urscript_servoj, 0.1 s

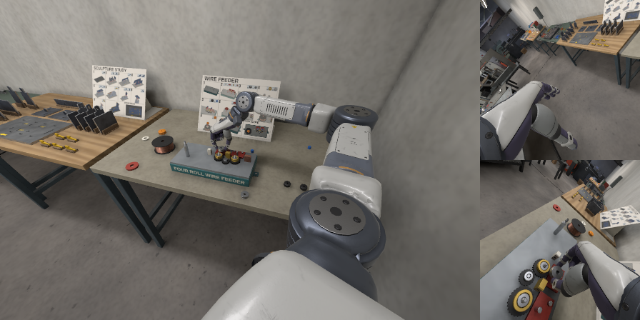R joints 83 89 -83 91 107 -55 -27, 509 -507 86, 1 3 -100, 91 42 2, 13, tips 15 27 124, 16 65 125, 6 45 63, -10 43 56, -22 42 51. L joints 154 38 -110 51 108 -100 11, 515 367 574, 0 0 -100, -100 0 0, 96, tips 15 12 123, 21 -106 124, 4 -106 125, -13 -107 122, -28 -104 102. Torso joints 635. Base. Head -55 40. Camera 100 -69 507, 45 -63 -64, -81 -58 0
servoj([1.4411, 1.5450, -1.4562, 1.5941, 1.8697, -0.9567, -0.4712]) # right
rq_move(220) # right
set_thumb([0.015, 0.027, 0.124]) # right
set_index([0.016, 0.065, 0.125]) # right
set_middle([0.006, 0.045, 0.063]) # right
set_ring([-0.010, 0.043, 0.056]) # right
set_little([-0.022, 0.042, 0.051]) # right
servoj([2.6819, 0.6719, -1.9285, 0.8979, 1.8877, -1.7508, 0.1902]) # left
rq_move(0) # left
set_thumb([0.015, 0.012, 0.123]) # left
set_index([0.021, -0.106, 0.124]) # left
set_middle([0.004, -0.106, 0.125]) # left
set_ring([-0.013, -0.107, 0.122]) # left
set_little([-0.028, -0.104, 0.102]) # left
set_torso([0.635])
set_base([0.000, 0.000, 0.0000])
set_head([-0.9512, 0.6914])

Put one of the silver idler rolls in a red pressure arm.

servoj([1.4303, 1.5447, -1.4625, 1.5944, 1.8717, -0.9401, -0.4766]) # right
rq_move(255) # right
set_thumb([0.017, 0.049, 0.116]) # right
set_index([0.018, 0.043, 0.118]) # right
set_ring([-0.011, 0.042, 0.056]) # right
set_little([-0.022, 0.042, 0.050]) # right
set_head([-0.9502, 0.6905])
